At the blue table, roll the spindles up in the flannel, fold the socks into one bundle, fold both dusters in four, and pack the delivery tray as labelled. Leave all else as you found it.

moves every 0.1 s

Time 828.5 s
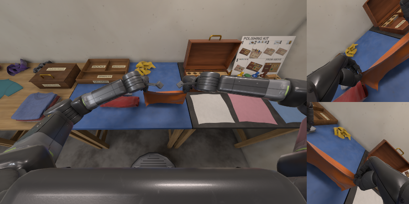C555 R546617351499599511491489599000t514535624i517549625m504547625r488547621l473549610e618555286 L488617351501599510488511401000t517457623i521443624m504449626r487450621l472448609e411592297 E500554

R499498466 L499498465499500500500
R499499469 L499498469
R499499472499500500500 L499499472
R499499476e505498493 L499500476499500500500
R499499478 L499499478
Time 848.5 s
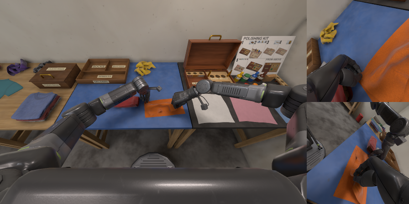C555 R538643337500599512400500496000t516541625i521554626m502549626r487547622l472549609e615563290 L488652356498597475488474404000t517457622i521443624m504449626r487450621l472448609e422598297 E500554

R504513486502495500500
R504511491501496500500
R504509495500497500500
R504508496500498500500
R505507497500498500500
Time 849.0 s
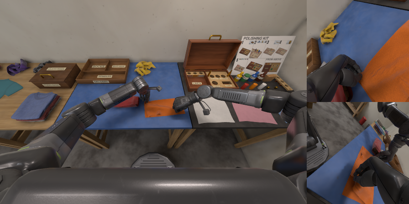C555 R541649334498599514401500490000t516541625i521554626m502549626r487547622l472549609e616566287 L488652356498597475488474404000t517457622i521443624m504449626r487450621l472448609e422598297 E500554

R505506498500498500500
R505504498500498500500
hold
hold
hold
R499500499t501519492i499491496m502495497r500502500l500502501 Lt500489495i500505498m500504497r500498500l500498500
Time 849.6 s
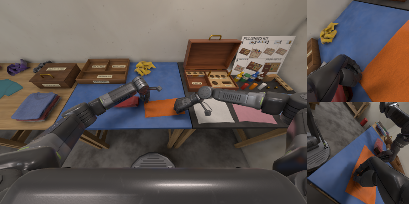C555 R542651334498599513401500488000t516541625i521554626m502549626r487547622l472549609e617568286 L488652356498597475488474404000t517457622i521443624m504449625r487450621l472448609e422598297 E500554

R500501499501499499500t500504497i500502499m501505499r500507500l498510502 Lt499501499i500497500m500494499r500492501l500493501
R500501499t500487499i500513500m501515499r499517501l499521501 L499499500501500501500t498515502i500489501m500487500r500480501l499483501
Rt499480500i500515500m501518500r500519501l500523500 L499498501t498521502i500487501m500484500r500485500l500483500
Rt499479501i500515500m501514500r501513500l502515499 L500498501t498519502i500489501r501491499l500487499
R500499499t500489501i500508500m501510500r501508499 L500498502m500491500r500494499l501493499
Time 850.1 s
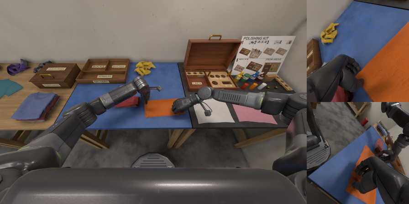C555 R543652334499599514401501487030t515523625i521570626m504567626r488566622l472573610e616568286 L488651357497597475489475404030t515476624i521429625m504433625r488433622l472429609e422598297 E500554

R501499499t500497500i500503500r500506499 L499497504502500500500t500503500i500499500
R502498499m500503500 L498495507503500500500r500496500
R502497499 L498494507504500499500l500499500
R502495500 L499492506504500499500
R501489502499500500500 L498487503505503499500
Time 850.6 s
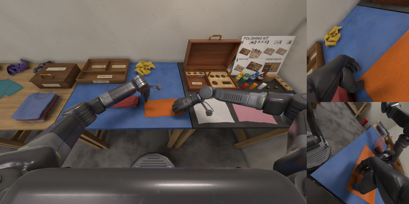C555 R544650334499599514401500487034t515522624i521571626m504571625r487572621l472573610e617568285 L488649361497598481488481403033t515477624i521429625m504429625r488428621l472427609e422597298 E500554

R500482505498500500500 L498481500506507499500
R499478508498500499500 L497478497506508499500
R499477511498500499500 L497478496505509499500
R499481512498500500500e494491509 L498481494504511499500
R498487514498500500500 L499485492503514500500
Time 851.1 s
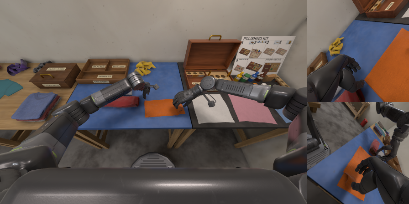C555 R544641339499599510401500487034t515522624i521571626m504571625r487572621l472573610e616564288 L487639360496600491471490405033t515477624i521429625m504429625r488428621l472427609e416595297 E500554

R497491515498501499500 L499488488502516500500
R496493515498501499500 L500491485502515500500
R497494509 L499494489501509500500
hold
R500499499
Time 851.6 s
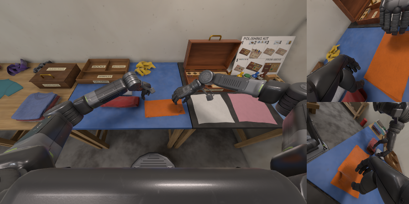C555 R543638344500600508401501488034t515522624i521571626m504571625r487572621l472573610e613563291 L487636355495600494455492411033t515477624i521429625m504429625r488428621l472427609e411593296 E500554

hold
R500499500 L500499498500501500500
R498498506499500500500 L500497492501507499500
R497496513 L499495486502513499500e487495496
R496496515498500500500 L499495483502516499500e485494496
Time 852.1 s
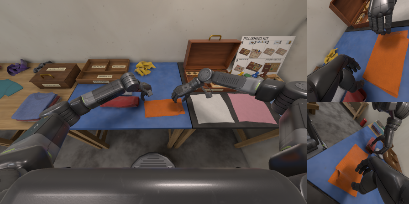C555 R543638348500600507401501488034t515522624i521571626m504571625r487572621l472573610e611563293 L487635352495600496444494418033t515477624i521429625m504429625r488428621l472427609e408592295 E500554

R495496515498501500500 L499495483502516499500
R494497514498501500500 L500496483502516499500
R494497512 L501496484502516499500
R493498509498500500500 L501498485502517499500
R492498507 L501499486501516499500
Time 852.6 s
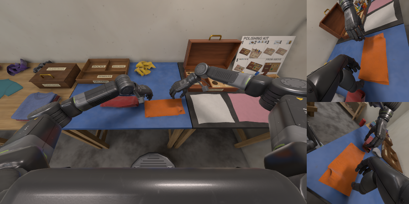C555 R540637354500600503401500489034t515522624i521571626m504571625r487572621l472573610e604565298 L487633345496600501423498436033t515477624i521429625m504429625r488428621l472427609e402590292 E500554

R491499506499501499500 L504499485501516499500
R490499505 L508499485501516499500
R489499505 L513501486501516500500
R488499504500500500500e488497509 L517502486500515500500
R487500504499501500500e487498509 L521503487500515500500
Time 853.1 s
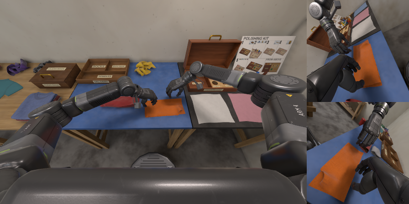C555 R534637358501600501401501490034t515522624i521571626m504571625r487572621l472573610e599565302 L494634337497600504407499464033t515477624i521429625m504429625r488428621l472427609e402590293 E500554

R486500503 L523503488501516500500
R485500501 L524503490501516500500
R484500500 L523504494500515500500
R483502499500501500500 L524505497500510500500
R481503499 L526507498500505500500
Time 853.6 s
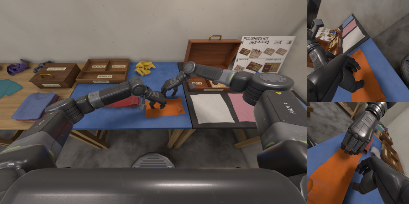C555 R527638359500600500400501491034t515522624i521571626m504571625r487572621l472573610e593565305 L506637334498600505401499486033t515477624i521429625m504429625r488428621l472427609e412591298 E500554

R480506498 L528508499
R480508497 L527510499501502499500
R483509497 L523511499501502499500
R486510497 L517511499500502500500
R491511497 L510512500
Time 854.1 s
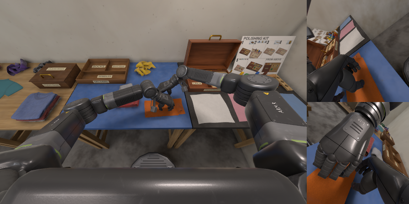C555 R517644358501600500400501491034t515522624i521571626m504571625r487572621l472573610e587569307 L519643334498600505400499491033t515477624i521429625m504429625r488428621l472427609e424594300 E500554

R495512497e493505502 L505513500
R498512497 L502513500
R498512497 L501512500
R499508498 L500507500
R499502499
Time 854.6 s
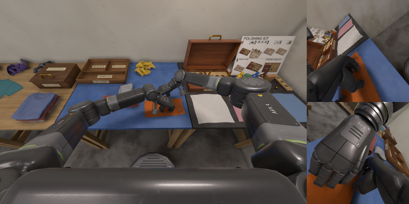C555 R516649357500600500400501491034t515522624i521571626m504571625r487572621l472573610e585572307 L521649334498600505400499491033t515477624i521429625m504429625r488428621l472427609e427597299 E500554

hold
hold
R499502499 L499502499
R499505499 L499506500
R500506499500499499500 L499508499
R500505499 L500507499
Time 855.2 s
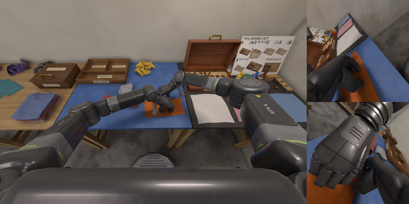C555 R516651357501600500400501491034t515522624i521571626m504571625r487572621l472573610e584573307 L520652334498600505400499491033t515477624i521429625m504429625r488428621l472427609e427598299 E500554

R499503498
hold
R500499499
hold
L499500499
R499501499 L499501499i500499501
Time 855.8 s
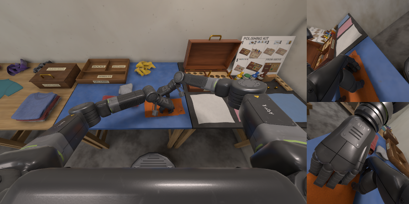C555 R516653357501600500400501490034t515522624i521571626m504571625r487572621l472573610e584574307 L521653334499600505400499491033t515477624i521429625m504429625r488428621l472427609e427598299 E500554

R499502499
R500503499 L499502499
R500503499
hold
L499503500
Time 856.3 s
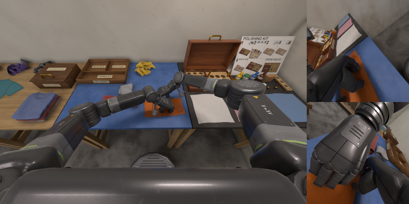C555 R516653357501600500400501490034t515522625i521571625m504571625r487572621l472573610e583575308 L521653335499600505400500491033t515477624i521430626m504429625r488428621l472427609e427599299 E500554

Rt500501500
Li500498500
Rt500504500i500497500m500497500r500498500l500498500 Lt500498500i500503500m500502500r500502500l500503500
Rt500506500i500495500m500495500r500495500l500496500 Lt500496500i500505500m500505500r500505500l500505500
Rm500495500l500496500
R501503499t500506500i500494500m500495500r500495500l500495500 Lt500496500i500506500m500505500r500505500l500505500
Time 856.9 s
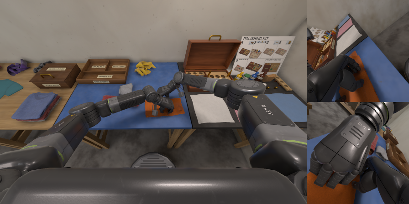C555 R515653357501600500400501490027t515526625i521568626m504567625r487568621l472570610e583575308 L521653335499600505400500491027t515475624i521433626m504433625r488432621l472431609e428599299 E500554

Rt500506500i500494500m500495500r500495500l500495500 Lt500496500i500506500m500505500r500504500l500505500
Rt500506500i500494500m500495500r500495500l500494500 Li500506500m500505500r500504500l500505500
Rt500506500i500494500m500495500r500495500l500494500 L498504499t500496500i500506499m500505500r500505500l500505500
Rt500506500i500493500m500495500r500495500l500494500 Lt500496500i500507499m500505500r500504500l500505500
R501503499t500507499i500492499m500495500r500495500l500494500 L498503499t500495500m500505500r500505500l500505500
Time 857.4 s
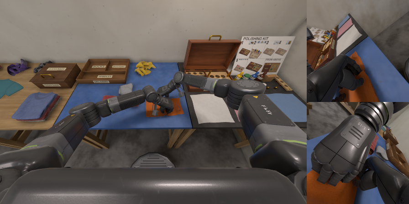C555 R515653358501600501400501490013t515533625i521561627m504559626r487560621l472561610e583575308 L521653335499600505400500491016t515471625i521440625m504441625r488440621l472439609e428599299 E500554

Rt500507499i500495499m500494500r500495500l500494500 Lt500495500i500505500m500505500r500505500l500506500
Rt500506500i500498499m500494500r500495500l501494500 Lt500494500i500505500m500505500r500505500l500506500
Rt500505500m500494500r500495500l501494500 Lt500493500i500506500m500505500r500505500l500506500
Rt500501499m500494499r500495500l500494499 Lt500493500i500506500m500505500r500505500l501506500
Rm500495499r500495500l500495499 Lt500492500i500506500m500505500r500505500l501506500
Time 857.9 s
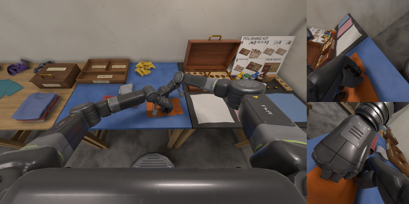C555 R515653358501600501400501490005t515536625i521558626m504554627r487553622l472552610e583575308 L521653335499600505400499491005t514466625i521446626m504448626r488446622l472447609e428598299 E500554

Rt501511497i499495499m500496498l500499500 L498504499t501491499i500507499m500506500r500505500
R501502499t501519494i499492497m500495497 Lt501491499i500506498r500505500
Rt502525491i499490496m501494496 Lt502486496i499507498m500504498
R501503499 L499503499t503478492i499510496m501506496
R500503499 Lt503471489i498513495m501508496
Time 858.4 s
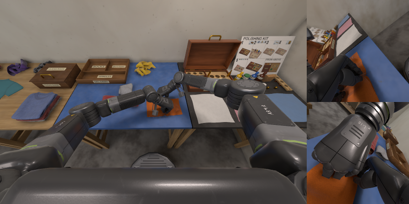C555 R516653358501600501400501490002t515539624i521557625m505554626r487549622l472551610e583575308 L521653335499600505400499491000t514464626i521450626m504450626r488453622l473451609e428598299 E500554

Lm501508496
hold
hold
hold
L498503499
hold
hold
L499504499500500500500
hold
L498503499
hold
R500504498
hold
R500503498
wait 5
R500501499499500500500 L498502499
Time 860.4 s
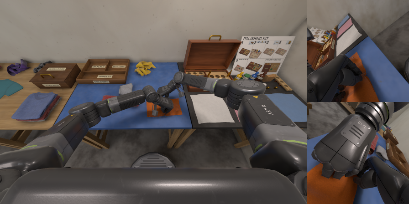C555 R516653358501600501400501490002t515539624i521557625m505554626r487549622l472551610e583575308 L521653335499600505400499491000t513464626i520450626m504450626r488453622l473451609e427598299 E500554

R500499499499501500500 L498499499
R500495499 L498496499
R500491499 L498493499
R500487499 L499488498
R500485499 L499485498
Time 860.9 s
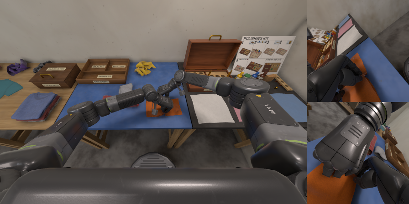C555 R516649357501600500400501491001t515539624i521557625m505554626r487549622l472551610e585573307 L520649334499600505400499491000t513464626i520450626m504450626r488453622l473451609e426598299 E500554

R500482499 L499482499
R500481499499500501500 L499482499
R500486499 L500487499
R500495499500500500500 L500495499
hold
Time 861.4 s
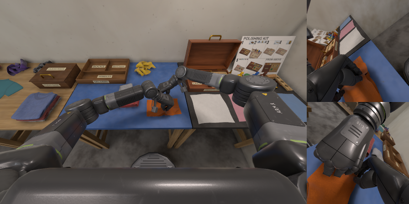C555 R516644357500600499400500491001t515539624i521557625m505554626r487549622l472551610e587570307 L520644334499600505400499491000t513464626i520450626m504450626r488453622l473451609e425595300 E500554

hold
hold
R499505499 L500506499499500499500
R499511499 L500513499
R499513499 L500514499
R499511499501500500500e495504501 L500512500499500500500
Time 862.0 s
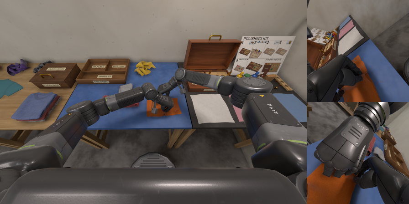C555 R516648357500600499400500491001t515539624i521557625m505554626r487549622l472551610e585572307 L520648334500600504400500491000t513464626i520450626m504450626r488453622l473451609e426597299 E500554

R499508499 L499510499
R499507499 L499508499
R499505499 L500505499
R499504499 L500503499
L499502499
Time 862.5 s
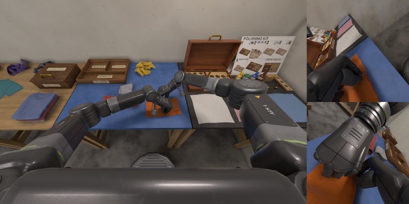C555 R516652357500600500400500491001t515539624i521557625m505554626r487549622l472551610e584574307 L520652334499600503400500491000t513464626i520450626m504450626r488453622l473451609e427599298 E500554

L499501499
R500498500
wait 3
Lt504477492i500509497m500504498r499497501l498497501
Lt502497498i502491501m500489500r499485502l496486503
Lt502520500i502472502m500472501r498468501l497472502
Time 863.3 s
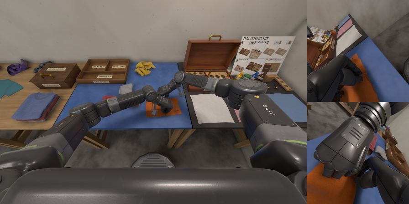C555 R516652357500600500400500491001t515539624i521557625m505554626r487549622l472551610e584574307 L520652334499600503400500491000t513463626i520449626m503448626r487448623l471447611e427599298 E500554

Lt502526500i501468501m501470500r499469500l501468499
Lt501533499i500468498m501478499r501481499l502477498
Lt500517498i499478496m500487498r502491498l502488498
Li499482495r502494499l502494499
Li500486496
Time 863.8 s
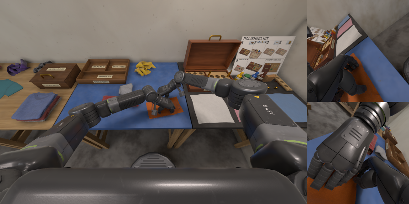C555 R516652357500600500400500491001t515539624i521557625m505554626r487549622l472551610e584574307 L520653334499600503400500491065t515493624i520412624m504415625r487417622l471414610e427599298 E500554

Li500498500m500499500l501498499
Lt500499500i501506503l500498499
Li501508503
L500500500i500506502l500498499
L500501500l499497499
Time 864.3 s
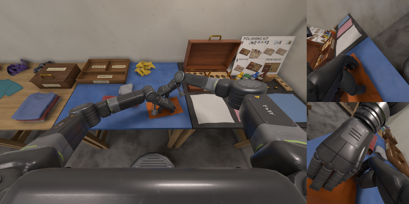C555 R516652357500600500400500491001t515539624i521557625m505554626r487549622l472551610e584574307 L520653334499600503400500491064t515493624i521413625m504414625r488414622l473414610e427599298 E500554

L499501499
L499502499
Lt500499501i500502500
L499501499
hold
Lt500498500i500502500
L499502499500500500500t500499500r500502500
Lt500495500i500503500m500501500r500506500l500503499
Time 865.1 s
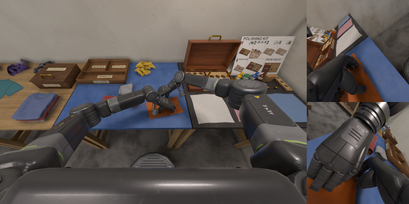C555 R516652357500600500400500491001t515539624i521557625m505554626r487549622l472551610e584574307 L521653334500600503400500491064t515493625i521414625m504414625r488414622l473414610e427599298 E500554

L498501499t500490500i500506500m500503500
Li500505500l500504499
Lt500493500i500504500m500503500r500503500l499502499
Li500504500m500503500r500504500l500504500
Li500503500m500503500r500505500l500504500
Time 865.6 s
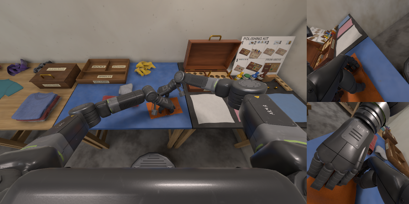C555 R516652357500600500400500491001t515539624i521557625m505554626r487549622l472551610e584574307 L520653334500600503400500491053t515486625i521419625m504418625r488421622l472420609e427599298 E500554

Lt500499500
Li500502500m500502500r500503500l500503500
hold
hold
Lm500501500r500501499l500501500
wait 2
Lt501494499i500504500m500502500l500501500
Lt501487498i500508499m500504499r500501500
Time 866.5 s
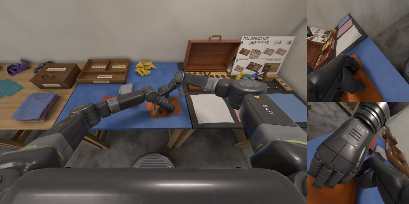C555 R516652357500600500400500491001t515539624i521557625m505554626r487549622l472551610e584574307 L520653334500600503400500491049t515486625i521421625m504422625r488427621l473425609e427599298 E500554

L499502499t502480497i500511499m500506499
Lt501481496i500512498m500507499r500503500l500502500
Lt501485497i500510499m500507500r500504500l500504500
Lt501490498i500509499m500507500r500506500l500506500
L499501499t500494499i500507499m500506500r500506500l500506500
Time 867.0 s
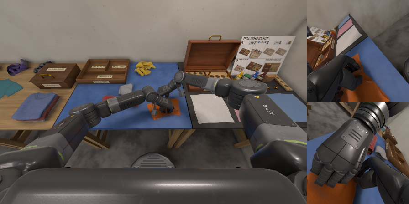C555 R516652357500600500400500491001t515539624i521557625m505554626r487549622l472551610e584574307 L520653334500600503400500491014t516462621i521435624m504432624r488431621l472429609e427599298 E500554

L499502499t500494499i500507499m500506499r500506500l500506500
Lt500494499i500506499m500505499r500506500l500506500
Li500506499m500504499
Lt500495499i500506499m500504500r500504500l500504500
L498502499t501495498i499507499m500504500r500503500l500503500
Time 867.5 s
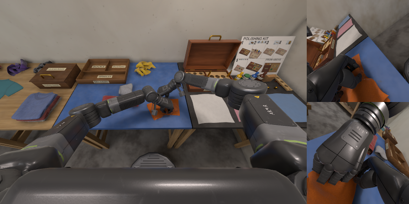C555 R516652357500600500400500491001t515539624i521557625m505554626r487549622l472551610e584574307 L521653335500600503400500491004t516458621i521440624m504438624r488439621l472437609e427599298 E500554

Lt501494498r500503500l500503500
Lt501493497i499508498m500504499r500503500l500503500
Ll500503500
Lt501492497i500508498m500503499r500502500
hold
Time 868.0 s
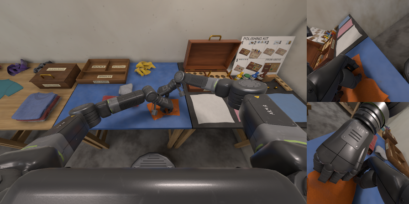C555 R516652357500600500400500491001t515539624i521557625m505554626r487549622l472551610e584574307 L521653335500600503400501491002t516458621i521441624m504442624r488443621l472442609e427599298 E500554

L497502500m500503499r500502500l500501500
Lt501491497i500509497m500504499l500501500
hold
Lt501490497r500502500l500501500
hold
L497502499l500501500
Lt501490496i499510497m501504499
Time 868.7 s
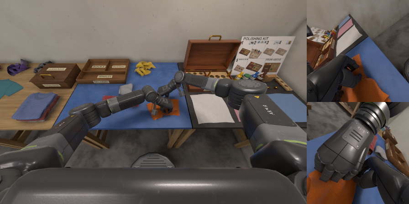C555 R516652357500600500400500491001t515539624i521557625m505554626r487549622l472551610e584574307 L520653335500600503400501491000t516457621i521441625m504442624r488445622l472443609e427599298 E500554

Ll501501500
Lr500501500
Lt501489496l500501500
L498502500i500511497m500504499r500501500l500501500
hold
Lm500505498r500502500l500501500
Lt501487495i499511496l500501500
Lm500505498
Ll500501500
L497502499
Lr500501500
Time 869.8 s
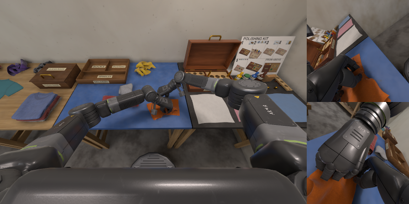C555 R516652357500600500400500491001t515539624i521557625m505554626r487549622l472551610e584574307 L520653335500600503400501491000t516458622i521442625m504444625r488448622l472446609e427599298 E500554

Li499512496
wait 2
R500496499501500500500 L498500499502500501500m500505498
R500492498503500500500 L498497499503500501500l500501500
R500489498504500501500 L498495499504499501500r500501499
R500487498504500501500 L499492498504500501500t501486495
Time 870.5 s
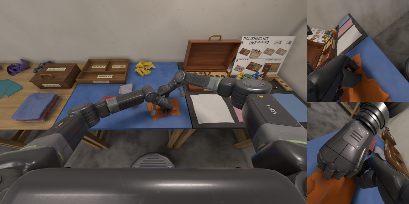C555 R516650357500600503400500491001t515539624i521557625m505554626r487549622l472551610e587573307 L520652335499600507400500491000t516458622i520443626m504445625r488448622l472447609e426599298 E500554

R500485498504500500500 L499489498504501500500r500501500
R501484499504501500500 L499487498504501500500
R501483499503502500500 L498485498504501500500t501485494i500513495m500505498r500501500
R502482499503502500500 L499484498504502501500
R501480498504501500500e510485498 L499482499504502501500l500501500
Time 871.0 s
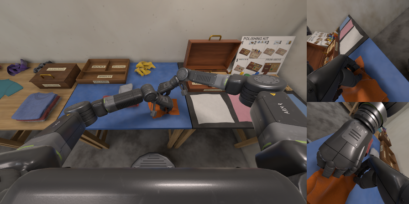C555 R517641357500599510400500493001t515539624i521557625m505554626r487549622l472551610e592567306 L519646334499599514400500493000t517458623i521442626m504445625r488449622l472447609e424597299 E500554

R502479498504501500500e510484498 L498481499504501500500r500501500
R501478498503502501500e509485498 L498481499503501500500m501505498
R501478499502502501500 L498480498503502500500
R501477499502501500500 L499478498502502500500
R501475499503501499500 L498476499502502500500
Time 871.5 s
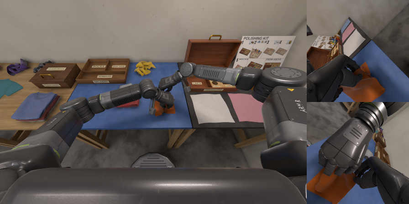C555 R517631357499599515400500495001t515539624i521557625m505554626r487549622l472551610e597559304 L519636334499598520400499495000t517458623i522442626m504445625r488450622l472448609e422592301 E500554

R501474498503502500500 L498475499502501500500
R501475498 L498476499502501500500
R501484499501501500500 L499484498
R500493499
hold
